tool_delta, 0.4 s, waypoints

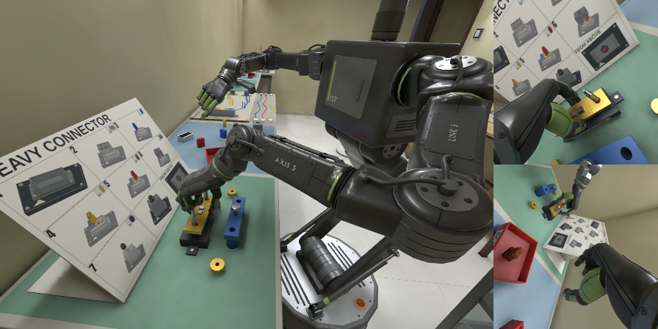R -146 252 776, -57 81 -11, -4 -17 -98, 33, tips 15 13 124, 15 80 126, 6 43 74, -10 40 66, -22 39 60. L -105 374 416, -4 100 -2, 99 4 -12, 34, tips 16 -22 124, 23 -71 125, 8 -71 125, -10 -43 56, -22 -42 51. Base. Camera 427, 1 51 86, 100 -2 0

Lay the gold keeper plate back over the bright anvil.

R500500500500500500501t500500500i500500500m499500500l500500500 L500501512500500500485t504463486i497518495m499519492r500501500l501500500 B500500500
